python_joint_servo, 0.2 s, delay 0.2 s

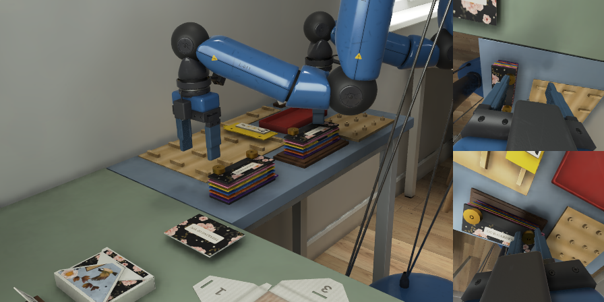R joints -44 0 109 0 -109 10, 328 28 74, 0 0 -100, 57 -82 0, 26. L joints 33 0 114 0 -114 57, 369 401 100, 0 0 -100, 100 0 0, 75. Torso joints 666. Base. Camera -392 1066 504, 66 -65 -38, -71 -70 -6
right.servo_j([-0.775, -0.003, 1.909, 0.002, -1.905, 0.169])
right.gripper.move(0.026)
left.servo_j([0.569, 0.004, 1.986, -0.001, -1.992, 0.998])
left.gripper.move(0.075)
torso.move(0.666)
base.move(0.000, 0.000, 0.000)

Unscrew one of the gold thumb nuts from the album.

right.servo_j([-0.775, -0.002, 1.907, 0.002, -1.906, -0.727])
right.gripper.move(0.000)
